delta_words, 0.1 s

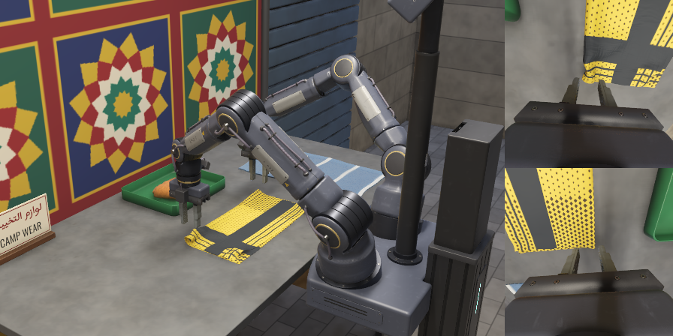R 27 846 1917, 0 100 0, -85 0 53, 36. L -172 846 1604, 0 100 0, 84 -1 -54, 36. Base. Camera 1714, 0 39 92, 100 -1 0

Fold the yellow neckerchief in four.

R left 10 up 22 near 17 ccw 10 L right 35 up 23 near 5 ccw 9 B500500500
